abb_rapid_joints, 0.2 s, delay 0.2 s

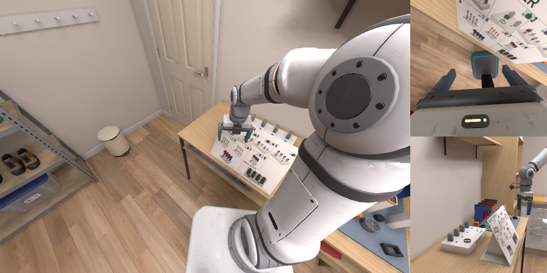R joints -11 3 125 0 52 11, 423 73 308, 0 0 -100, 0 -100 0, 110. Torso joints 581. Base. Head 6 49. Camera 0 158 790, 66 7 -75, 10 -100 0
MoveAbsJ [-11.3,2.7,125.4,0.1,51.7,11.2], vmax, fine, tool0;
g_MoveTo 110.0;
Set_torso [581.4];
Set_base [0.0,0.0,0.0];
Set_head [5.7,48.6];

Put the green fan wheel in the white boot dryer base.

MoveAbsJ [-10.9,2.9,125.3,0.1,51.7,10.8], vmax, fine, tool0;
Set_base [30.2,-2.9,-5.9];
